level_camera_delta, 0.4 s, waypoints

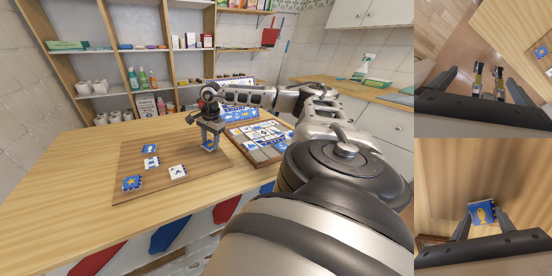R 12 353 459, 0 100 0, -71 0 70, 54. L -354 142 7, 0 100 0, 62 0 79, 110. Base. Head -52 36. Camera 389, 0 58 81, 100 0 0

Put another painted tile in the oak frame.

R535471501500540500491 L500500500
